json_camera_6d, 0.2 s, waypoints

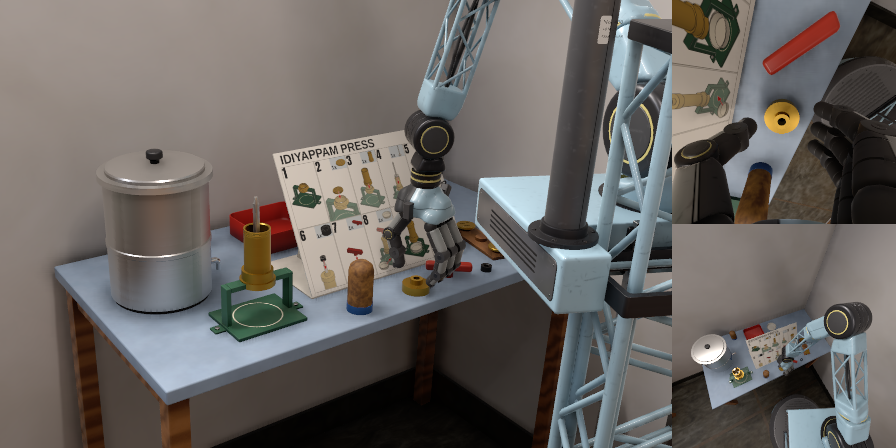R 170 83 1659, -3 92 38, 79 25 -56, 73, tips 0 -49 176, 30 47 178, 0 48 179, -30 47 178. Camera 768, 3 -92 -38
{"arm": {"position": [0.170, 0.083, 1.659], "rotation": [0.611, -0.286, 0.738, 0.791, 0.254, -0.557], "gripper": 0.073, "thumb": [0.000, -0.049, 0.176], "index": [0.030, 0.047, 0.178], "middle": [0.000, 0.048, 0.179], "ring": [-0.030, 0.047, 0.178]}}

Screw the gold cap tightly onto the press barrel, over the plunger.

{"arm": {"position": [0.170, 0.084, 1.659], "rotation": [0.612, -0.288, 0.737, 0.791, 0.254, -0.557], "gripper": 0.072, "thumb": [0.000, -0.047, 0.176], "index": [0.030, 0.046, 0.178], "middle": [0.000, 0.045, 0.179], "ring": [-0.030, 0.046, 0.178]}}
